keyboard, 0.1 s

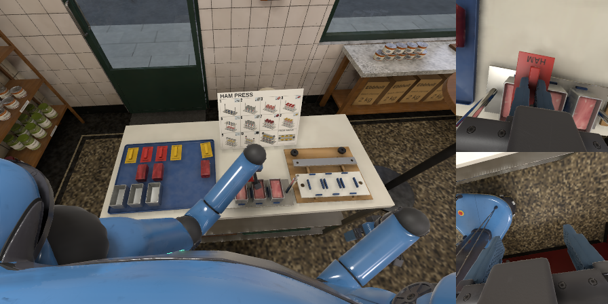R 490 762 127, 0 100 0, 100 0 5, 94. L 81 757 394, -3 97 24, 100 2 6, 13. Base. Camera 1744, 0 84 55, 100 0 0

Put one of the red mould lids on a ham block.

L> d23 s8 x7
